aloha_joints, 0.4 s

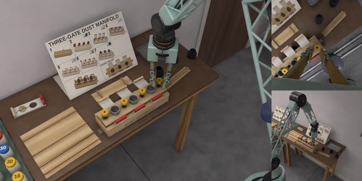R joints 5 31 118 -1 31 42, 686 -58 136, 1 -1 -100, -71 -70 0, 33. Torso joints 153. Camera 69 573 1117, 50 -40 -77, -61 -79 1
[0.083, 0.545, 2.054, -0.019, 0.537, 0.729, 0.19, 0.153]

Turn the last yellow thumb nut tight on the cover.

[0.116, 0.573, 1.985, -0.006, 0.585, 0.685, 0.18, 0.153]
